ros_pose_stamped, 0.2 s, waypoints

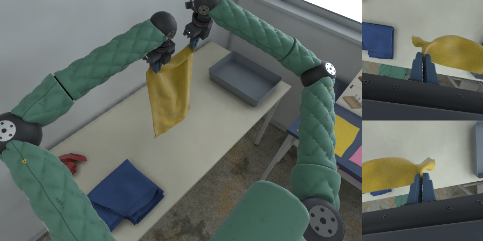R 832 -254 581, 24 9 -97, 34 -94 0, 4. L 766 -66 581, 24 9 -97, 33 -94 0, 4. Base. Camera 82 152 1219, 53 -25 -81, -43 -90 -1
right_pose: {position: {x: 0.8325, y: -0.2542, z: 0.5805}, orientation: {x: -0.977, y: -0.171, z: -0.126, w: 0.024}}
right_gripper: {position: 0.0042}
left_pose: {position: {x: 0.7660, y: -0.0661, z: 0.5809}, orientation: {x: -0.977, y: -0.168, z: -0.126, w: 0.022}}
left_gripper: {position: 0.0040}
base: {forward: 0.0000, left: 0.0000, turn_left: 0.000}

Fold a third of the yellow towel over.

right_pose: {position: {x: 0.8302, y: -0.2557, z: 0.5807}, orientation: {x: -0.977, y: -0.172, z: -0.127, w: 0.025}}
right_gripper: {position: 0.0000}
left_pose: {position: {x: 0.7632, y: -0.0665, z: 0.5814}, orientation: {x: -0.977, y: -0.169, z: -0.128, w: 0.023}}
left_gripper: {position: 0.0000}
